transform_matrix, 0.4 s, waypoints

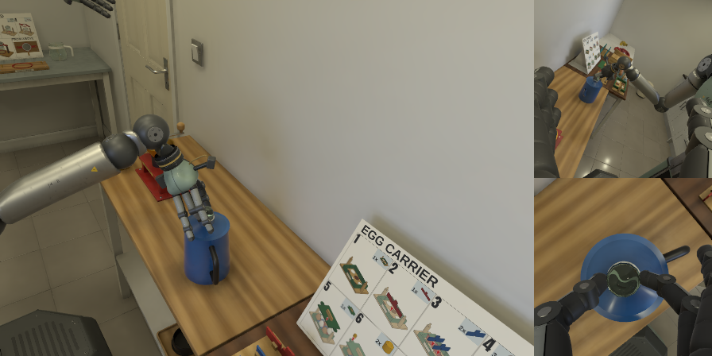R 499 -421 200, 38 -30 -88, -62 -79 1, 29, tips 0 -24 144, 23 78 145, 0 23 146, -23 89 140. L 476 224 589, 1 -99 -12, -90 -6 43, 126, tips 0 76 145, 23 -74 147, 0 -74 147, -23 -74 147. Base. Camera 129 -1066 773, 56 64 -54, 78 -62 7
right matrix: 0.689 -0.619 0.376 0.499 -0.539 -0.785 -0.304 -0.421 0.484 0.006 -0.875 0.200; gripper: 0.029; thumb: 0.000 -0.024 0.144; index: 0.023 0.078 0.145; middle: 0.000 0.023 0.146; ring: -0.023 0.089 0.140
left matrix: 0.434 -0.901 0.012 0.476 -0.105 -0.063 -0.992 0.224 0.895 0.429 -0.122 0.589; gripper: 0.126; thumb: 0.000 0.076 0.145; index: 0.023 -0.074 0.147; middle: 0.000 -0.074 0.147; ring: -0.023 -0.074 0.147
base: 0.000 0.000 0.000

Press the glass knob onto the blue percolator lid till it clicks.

right matrix: 0.692 -0.618 0.372 0.498 -0.541 -0.786 -0.299 -0.420 0.478 0.006 -0.879 0.202; gripper: 0.014; thumb: 0.000 0.001 0.134; middle: 0.000 -0.015 0.127
left matrix: 0.433 -0.901 0.012 0.476 -0.105 -0.064 -0.992 0.224 0.895 0.428 -0.122 0.590
